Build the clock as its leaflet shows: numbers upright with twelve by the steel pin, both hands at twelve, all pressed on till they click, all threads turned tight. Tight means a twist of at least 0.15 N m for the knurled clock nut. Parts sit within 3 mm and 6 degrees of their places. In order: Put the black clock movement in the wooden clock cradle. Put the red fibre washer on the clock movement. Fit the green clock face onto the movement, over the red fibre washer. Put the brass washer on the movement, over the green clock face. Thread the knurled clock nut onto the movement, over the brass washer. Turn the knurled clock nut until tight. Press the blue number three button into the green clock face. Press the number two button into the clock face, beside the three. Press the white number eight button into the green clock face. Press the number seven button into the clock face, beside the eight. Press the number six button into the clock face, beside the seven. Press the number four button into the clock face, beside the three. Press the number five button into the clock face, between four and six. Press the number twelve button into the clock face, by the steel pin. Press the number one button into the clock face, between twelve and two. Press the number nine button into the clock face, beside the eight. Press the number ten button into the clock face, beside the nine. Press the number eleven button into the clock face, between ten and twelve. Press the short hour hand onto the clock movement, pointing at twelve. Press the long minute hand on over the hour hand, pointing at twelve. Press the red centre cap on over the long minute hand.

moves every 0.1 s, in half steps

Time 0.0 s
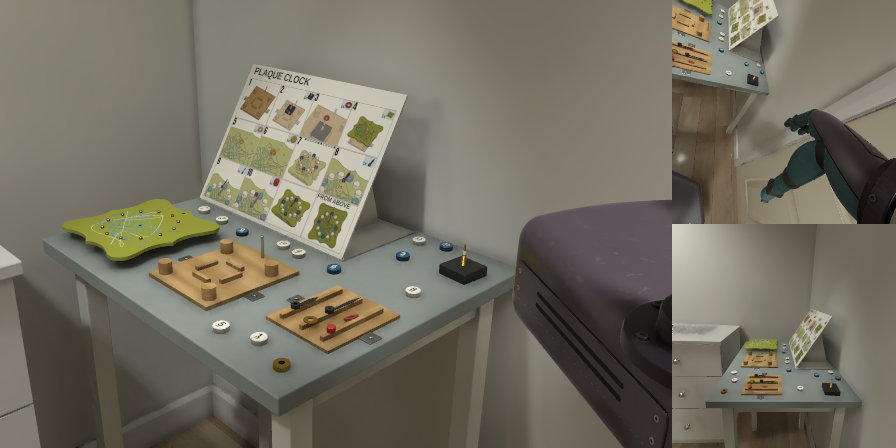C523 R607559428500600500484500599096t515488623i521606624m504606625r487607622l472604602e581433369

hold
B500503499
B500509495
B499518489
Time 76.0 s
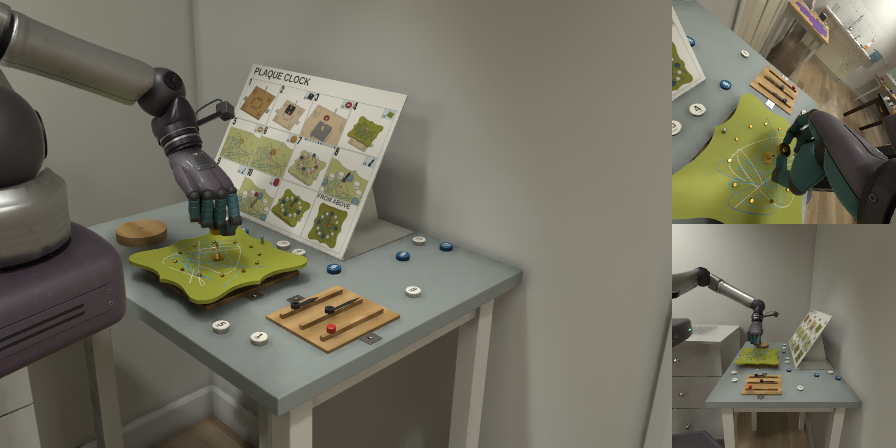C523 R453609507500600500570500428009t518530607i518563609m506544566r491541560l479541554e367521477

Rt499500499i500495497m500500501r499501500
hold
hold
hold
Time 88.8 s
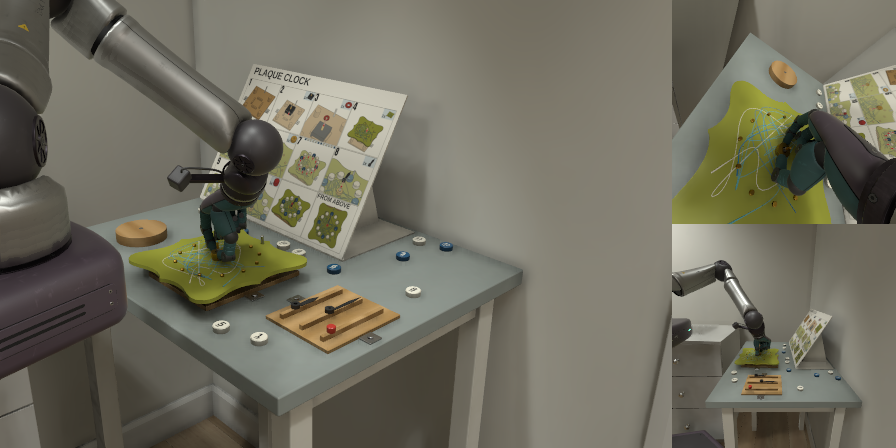C523 R454620509500600500449500586009t518530607i519562609m506545563r490543556l478542551e401514489

R501502493500622500500
R501500493499622498500e412464455
R501500493499622498500
R501500493499622498500e418462445
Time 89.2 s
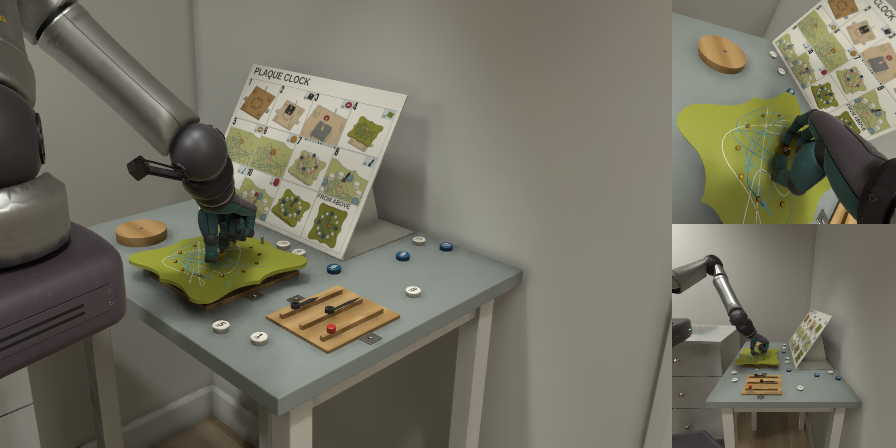C523 R454620509499600500516500599009t518530607i519562609m506545563r490543556l478542551e388507482

R500502491499618498500
R498500492499602498500
R499500494497582499500t500504497i501492496
R497500495497552499500t500501499i500497499
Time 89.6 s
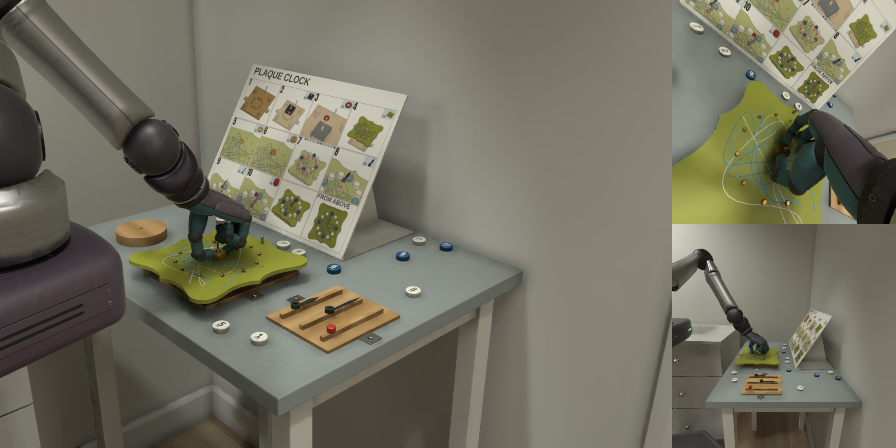C523 R454620508499600501576500565009t518530607i519562609m506545563r490543556l478542551e381501475

Rt500499500i500501500
Rt499496500i500503500
R501500497500502500500t499494500i500505500
Rt498488500i498513499m500499505r500498504l501498502
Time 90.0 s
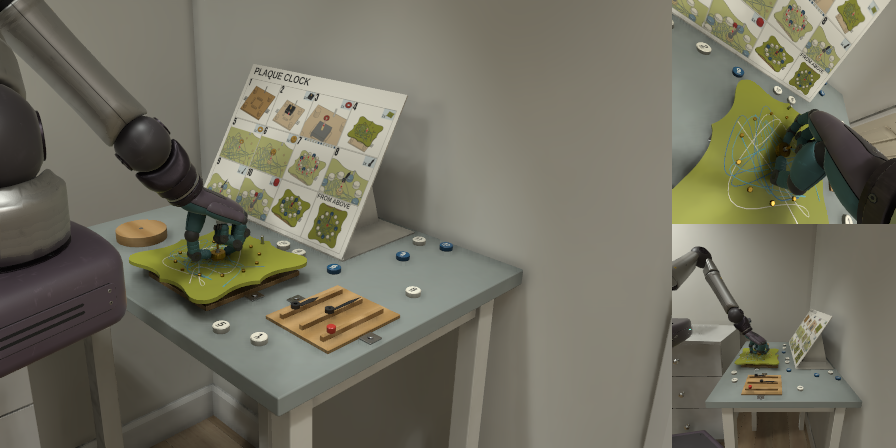C523 R454620508500600500583500556014t518526606i519565609m506545563r490543556l478542551e381500474

R501500497500496500500t499493500i498510499m500499506r500499503l501497503
R501500497500478500500t499497500m500500506r500498506l500498506e494514506
R502498499500456500500i499500500m500500506r500500504
R502498499500424500500m500500505r500500504l500500503
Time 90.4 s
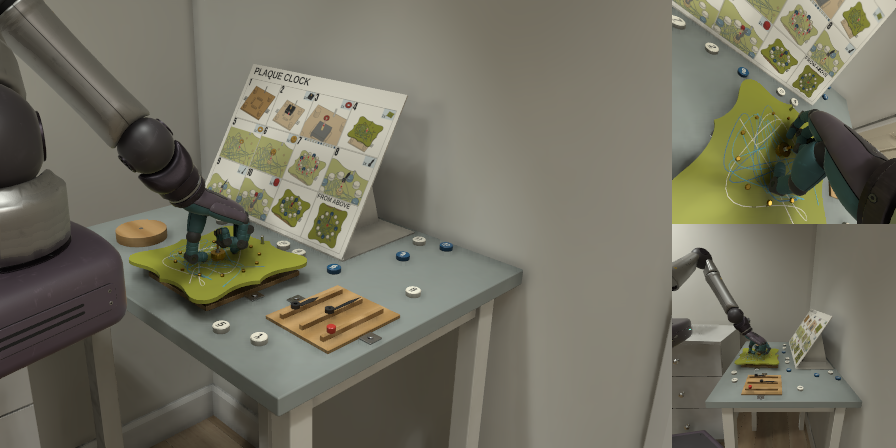C523 R454620508500600500576500564025t516519607i516575608m506544570r490541562l478539557e380501474

R502498499501396502500m500500504r500500502l501500502e531544545
R500500500501378502500m500500502r500500502
R499500498501372502500r500500502l500500502e575550559
R499498498503370501500l500500501
